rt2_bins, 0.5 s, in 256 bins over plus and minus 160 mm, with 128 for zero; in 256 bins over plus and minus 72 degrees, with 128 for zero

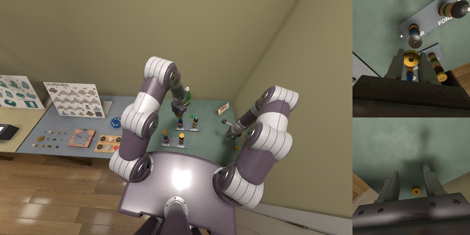R 401 -297 103, 2 6 -100, 95 -30 0, 49. L 454 78 209, 1 1 -100, -56 -83 -1, 31. Base. Camera 10 10 915, 51 10 -86, 18 -98 0

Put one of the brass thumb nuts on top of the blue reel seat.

0 113 83 112 115 132 143 122 128 126 129 128 128 128 178 128 128 128
